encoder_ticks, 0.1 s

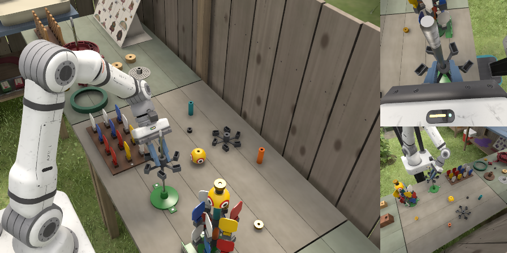R joints -26 20 119 -39 67 140, 460 49 1051, -1 -65 -76, -100 0 0, 25. Torso joints 541. Base. Camera 98 -665 1939, 40 61 -68, 84 -54 1
1755,2273,3398,1606,2816,3637,25,541,0,0,2048

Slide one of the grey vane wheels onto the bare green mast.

1755,2333,3422,1581,2750,3695,0,541,0,0,2048
